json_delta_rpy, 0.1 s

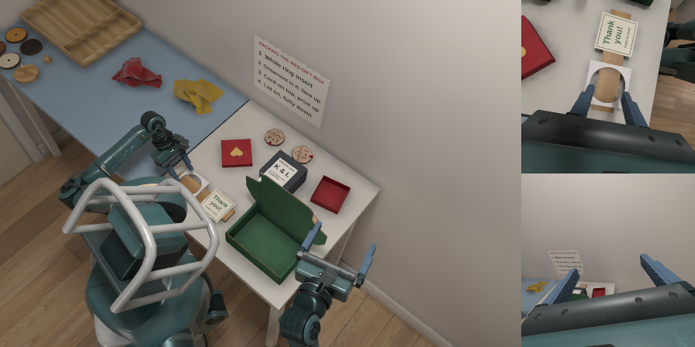R 450 -25 1290, 67 74 -7, 74 -66 13, 110. L 138 475 867, 28 -38 -88, -80 -59 0, 49. Base. Camera 170 -376 2215, 14 50 -85, 97 -23 2

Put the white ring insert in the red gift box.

{"left": {"position": {"x": 2.9, "y": -3.7, "z": -5.4}}}
